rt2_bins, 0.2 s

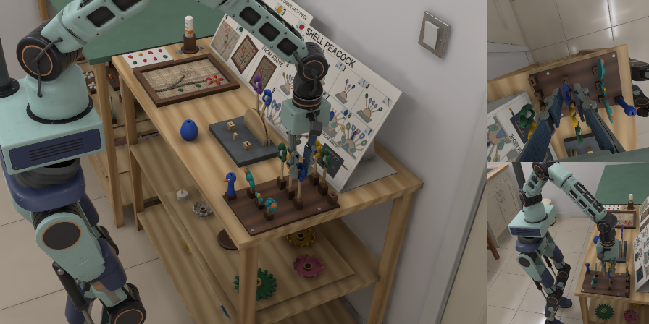R 504 -300 129, 0 0 -100, -100 1 0, 23. Base. Camera -171 -1305 1066, 37 70 -61, 89 -45 2

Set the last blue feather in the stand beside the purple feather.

0 128 128 125 128 128 128 212 128 128 128
